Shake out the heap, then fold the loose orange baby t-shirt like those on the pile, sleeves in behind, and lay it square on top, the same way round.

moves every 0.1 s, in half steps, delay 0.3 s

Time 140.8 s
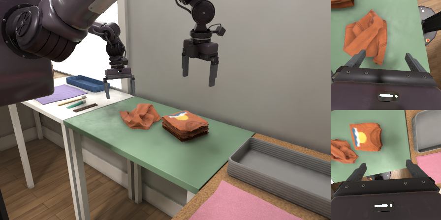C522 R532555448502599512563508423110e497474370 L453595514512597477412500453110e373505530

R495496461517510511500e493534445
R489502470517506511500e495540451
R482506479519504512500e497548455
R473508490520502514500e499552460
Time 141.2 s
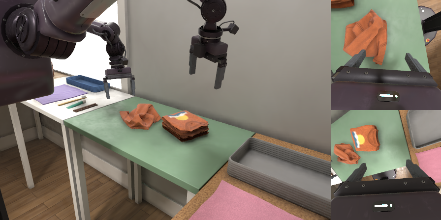C522 R535553437497597524555521419110e495481356 L453595514512597477412500453110e373504530

R466512501520498516500e501556468
R460512514522494515500e504560475
R454512525522492515500e507564485
R449514535522490515500e511568496
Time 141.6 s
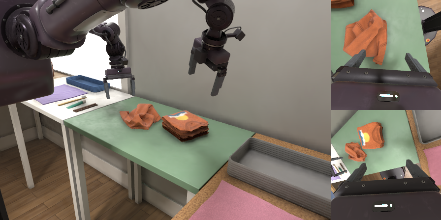C522 R531555434488592538550539422110e494493346 L453595514512597477412500453110e373504530

R448516544520486516500e519572506
R444520551519484517500e524574519
R441528557517486517500e527582529
R441532563514486516500e528572539
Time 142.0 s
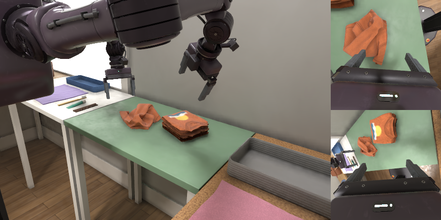C522 R522558441474582552549557434110e496508344 L453595514512597477412500453110e373504530

R440536570511484513500e529562551
R434540578507480513500e533556569
R432540579501480510500e535546581
R435538574498480505500e528532581
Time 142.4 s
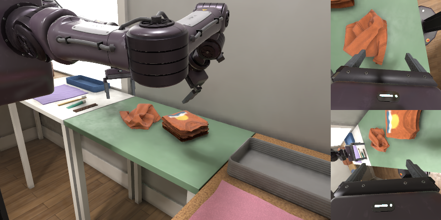C522 R510565454459572556548570447110e502522351 L453595514512597477411500453110e373504530

R433538568496480501500e527518584
R433534562495478498500e524508587
R436530554493478492500e520500588
R442530546492476488500e516488588
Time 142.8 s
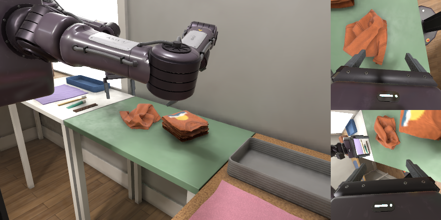C522 R496574471445568549551573455110e508529368 L453595514512597477412500453110e373504530

R450528539490478484500e513476586
R459528534489478481500e506472585
R467526526488480479500e504466583
R480524522490482476500e499462575
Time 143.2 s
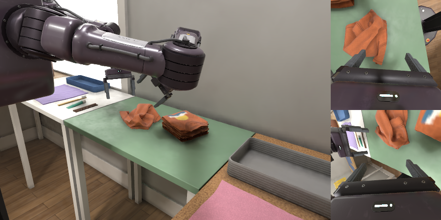C522 R483581482442574534563567461110e511527386 L453595514512597477412500453110e373504530

R491522516489484474500e495454570
R501518510488484472500e491450567
R512514509490486472500e485452560
R519510506492488471500e484454552
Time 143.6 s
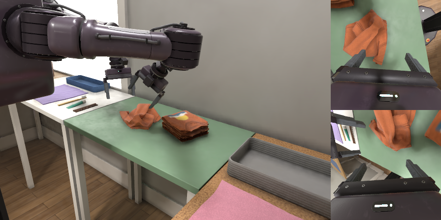C522 R477587488452585520578552466110e511518402 L453595514512597477412500453110e373504530

R527506503492490471500e481456549
R530502502493492473500e481458543
R532500501493494475500e481462536
R532496501494494477500e481464532
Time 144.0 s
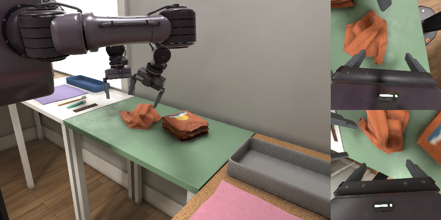C522 R481590490469595509591532472110e508508412 L453595514512597477412500453110e373504530

R532494500495494479500e481466530
R530490500495496480500e483472525
R525490500497498484500e486480520
R520492497498498488500e488484515
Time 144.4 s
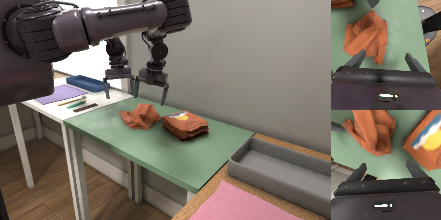C522 R488591491487599503596513476110e504499418 L453595514512597477412500453110e373504530

R514494497499498490500e490488514
R508496499
R504496499499500498500
hold
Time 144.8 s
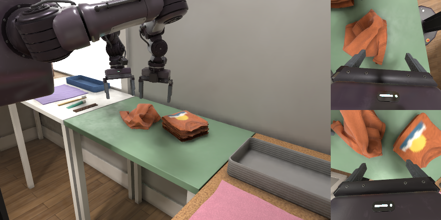C522 R494589491498600500597502477110e502495420 L453595514512597477412500453110e373504530

hold
R496502499500500500460
R489514506500502500460
R484526514500504500460
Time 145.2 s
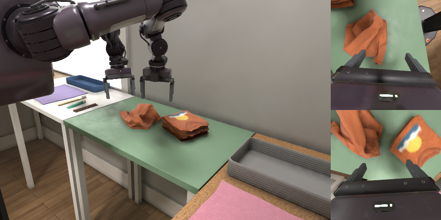C522 R495589491500600500597500478110e502495421 L453595514512597477412500453110e373504530

R479540520500504500460
R478548522502502499460
R481554517502502499467
R485556512499504498500
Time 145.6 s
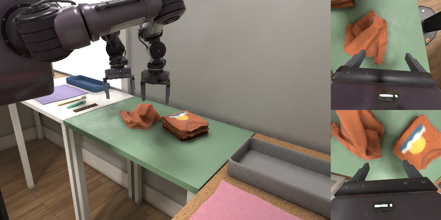C522 R492594494500600500597500475078e501498425 L453595514512597477412500453110e373504530

R489558506e488532527
R492556503e492532520
R496550501e491528518
R496540499
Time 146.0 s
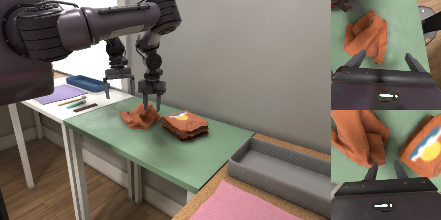C522 R489607497500600499596500474045e499506431 L453595514512597477412500453110e373504530

R497522499
hold
hold
hold
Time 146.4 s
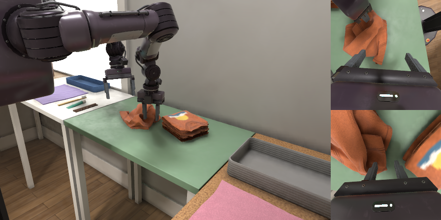C522 R489616498500600499596500474045e498510433 L453595514512597477412500453110e373504530

hold
hold
R501498496
hold
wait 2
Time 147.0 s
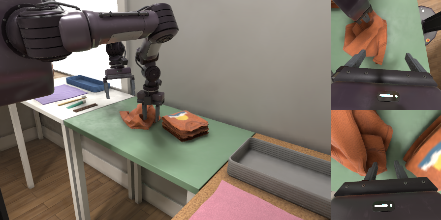C522 R489616498500600500596499474045e498510433 L453595514512597477412500453110e373504530

R497500499
R497506499
R499510498
R499510498
R497510499
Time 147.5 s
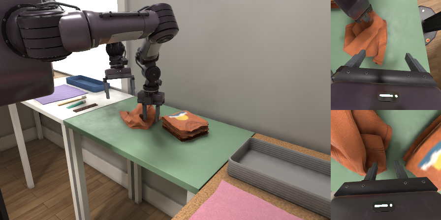C522 R489617498500600500596500474045e498511433 L453595514512597477412500453110e373504530

R497510499
R499510498503500501500
R499510498
R497508499
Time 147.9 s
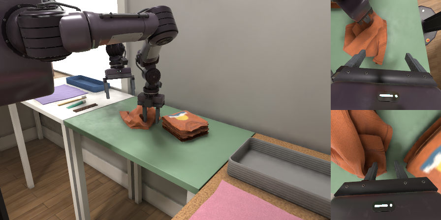C522 R489619498500600500596499474045e497512434 L453595514512597477412500453110e373504530

R497508499
R499510498
R499510498
R499510498
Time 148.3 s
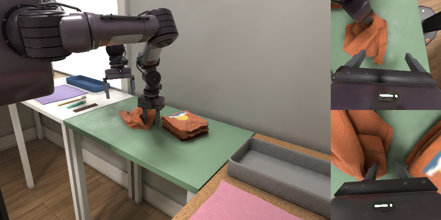C522 R489621498500600501596500474045e498514433 L453595514512597477412500453110e373504530

R499510498
R499498498
hold
hold
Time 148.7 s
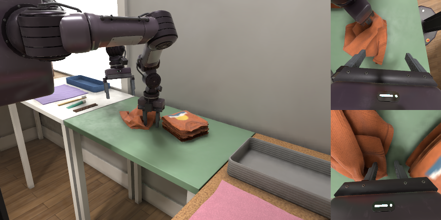C522 R489623498500600501596501474045e497515434 L453595514512597477412500453110e373504530

hold
hold
hold
R497500499500500500494
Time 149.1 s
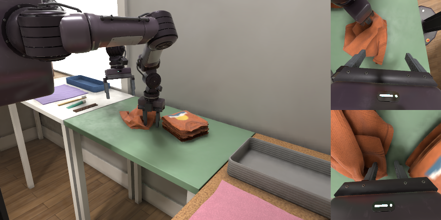C522 R489623498500600501596501474045e498515434 L453595514512597477411500453110e373504530

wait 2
R499502496
R499502496500498500494
hold
R501502497499500498493
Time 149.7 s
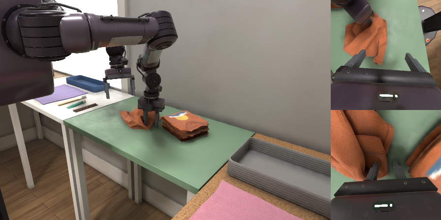C522 R489623498499600501596501474039e498515434 L453595514512597477412500453110e373504530

hold
R501504497499500498494
hold
R501502496500500500497
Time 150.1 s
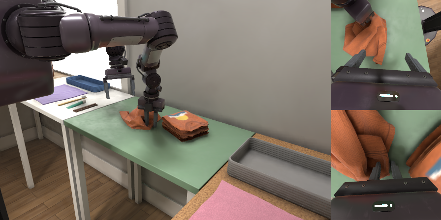C522 R489623498500600501597501474027e497515434 L453595514512597477412500453110e373504530

hold
R501504497500502500496
hold
R499502496499500498493
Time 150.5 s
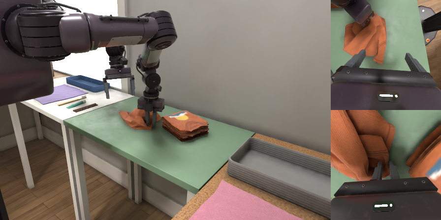C522 R489623498499600501597501474018e497515434 L453595514512597477412500453110e373504530

hold
R501504497499500498495
R501504497500500500500
hold
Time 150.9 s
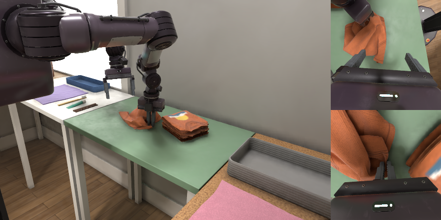C522 R489623498500600501597501474005e497515434 L453595514512597477412500453110e373504530

hold
hold
hold
hold
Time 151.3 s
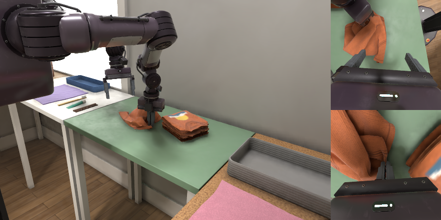C522 R489623498499600501597501474002e497515434 L453595514512597477412500453110e373504530

hold
R499490492499492498500 L502504495500500500460
R497476486499482498500 L503510490500500500460
R497466484499476498500 L504514486500500500460
R497462480499472498500 L503514484503500501500
R497468478500470500500 L505518485504498501500
R497476478498468501500 L505520485504496501500
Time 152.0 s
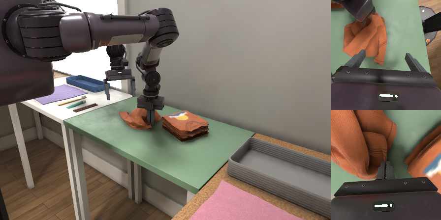C522 R488619496500600500599500485002e499512432 L454597513512596477411500453110e374505530

R498482477498466501500 L505522485503496503500
R500484477500464500500e504478488 L506524487505498502460
R502486474500464500500e502476489 L504524488505498502460
R502486474500466500500 L504522486505496502500
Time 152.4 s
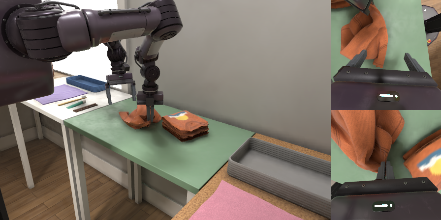C522 R488614491500600500600500509002e501506428 L456601510511597480413500452090e378507529

R500490477500468500500 L504520488
R503494478500472500500 L503518490504498501500
R502496480500476500500 L502518493
R502498482500480500500 L501514491503498501500
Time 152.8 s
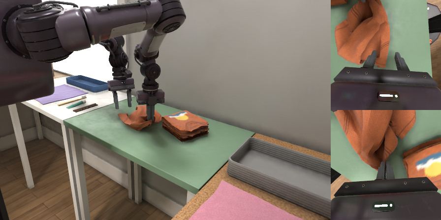C522 R489611486500600500594500535002e502502424 L457607508510598483413500450050e381510527

R501498491500488500500e503506497 L499508496
Re501506502
hold
R497498499 L497498499
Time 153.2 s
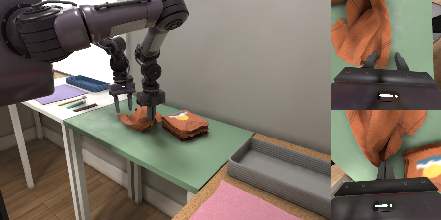C522 R490611483500600500588500548002e503501421 L458610506509598485414500449050e383512526

hold
hold
hold
R497498499505498502500 L500500483503498501500
R497498499513496506500 L503504465505498502500
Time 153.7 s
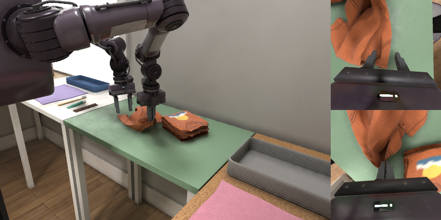C522 R490611483500600500588500548002e503501421 L458610506509598485414500449050e383512526

R499498498518494510500 L506510456508496504500
R499498498521494512500 L507516459508494506500
R499498498521494512500 L506522468508494506500
R497496499521494512500e519524445 L505526479508496506500
